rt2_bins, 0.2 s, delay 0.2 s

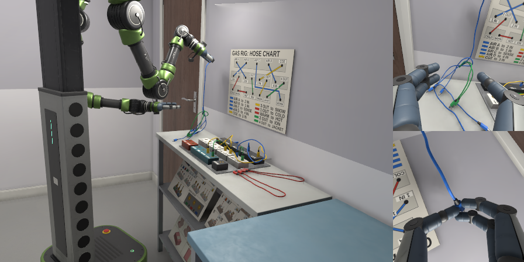R 646 -237 1305, 87 -4 -49, 24 90 36, 0, tips 0 -7 130, 12 13 132, -12 0 129. L 488 -115 1040, 89 -46 0, -46 -88 9, 70, tips 0 44 144, 12 -43 145, -12 -43 145. Base. Camera -721 -1387 1334, 72 65 -24, 68 -73 3

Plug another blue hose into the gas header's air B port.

0 126 116 118 129 131 128 254 128 128 128 128 128 128 128 128 128 128 128 128 128 128 128 113 128 128 128 128 128 128 128 128 128 128 128 128
